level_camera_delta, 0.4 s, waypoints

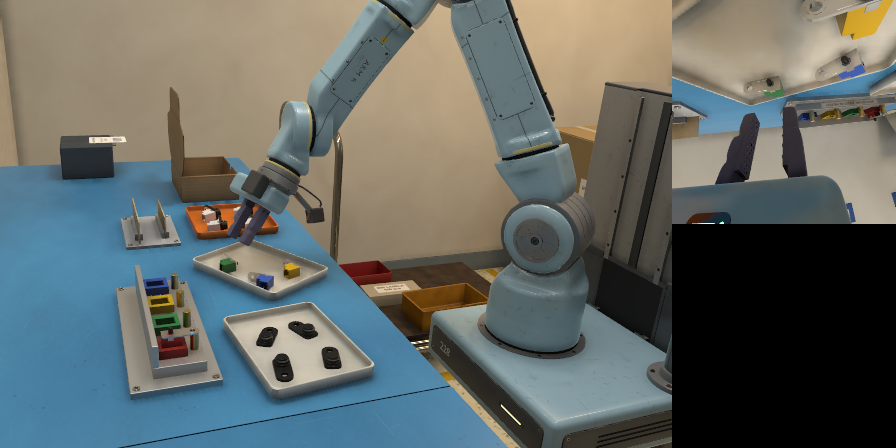R -121 359 930, -44 82 -37, 64 0 -77, 26. Camera 419, 2 34 94, 100 -5 0

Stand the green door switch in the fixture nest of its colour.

R484530486500500500500
